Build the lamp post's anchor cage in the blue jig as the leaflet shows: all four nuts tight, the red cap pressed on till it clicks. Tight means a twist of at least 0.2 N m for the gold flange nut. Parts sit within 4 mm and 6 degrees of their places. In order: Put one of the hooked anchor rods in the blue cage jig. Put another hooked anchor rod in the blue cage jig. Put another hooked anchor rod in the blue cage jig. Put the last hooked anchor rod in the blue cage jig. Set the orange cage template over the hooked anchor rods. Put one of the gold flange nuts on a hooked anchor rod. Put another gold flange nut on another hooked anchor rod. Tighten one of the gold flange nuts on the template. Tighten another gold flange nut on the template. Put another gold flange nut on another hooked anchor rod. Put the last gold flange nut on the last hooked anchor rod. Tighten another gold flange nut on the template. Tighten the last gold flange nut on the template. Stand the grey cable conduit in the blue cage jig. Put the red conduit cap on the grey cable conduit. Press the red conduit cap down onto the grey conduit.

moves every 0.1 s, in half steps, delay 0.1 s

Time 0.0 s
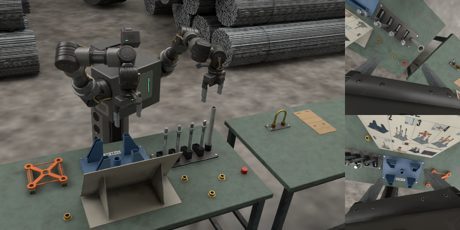C533 R465722577500600500431500428110e403657590 L559715627500600500569500572110e527662683

hold
R500498500 L500498500
R500492500e500492500 L500492500e500492500
R500482500e500482500 L500484500e503482501
R501474502e500474500 L501474502e503474501
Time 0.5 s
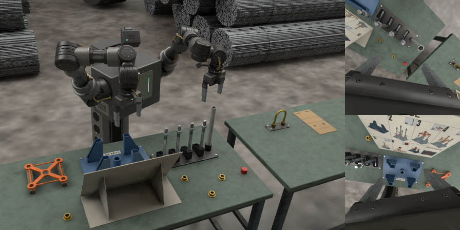C533 R465720576500600500431500428110e403656590 L559714627500600500569500572110e527662682

R501468502e499468498 L501468502e500468500
R500462500e499462498 L500460500e500462500
R500456500e501458502 L498456501e496458499
R498448501e503454508 L498448501e491452505
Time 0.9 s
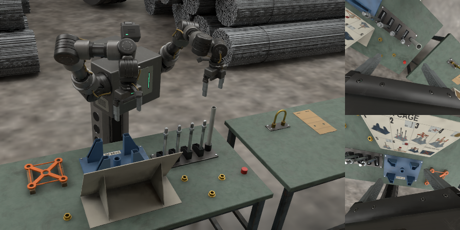C533 R465713577500600500431500428110e403649590 L559706627500600500569500572110e527655683

R498450501e502454506 L500450500e494452506
R501454502e501456502 L501454502e499454504
R501458502e500458500 L500458500e503458501
R502460499e499460498 L502460499e502460499
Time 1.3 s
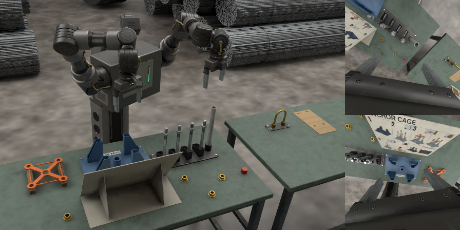C533 R465702577500600500431500428110e403639591 L559696627500600500569500572110e525645683

R499460498e500460500 L502458499e502460499
R500458500e500458500 L500458500e501458502
R501454502e501456502 L500454500e499454504
R499458503e499458498 L501458502e501460497
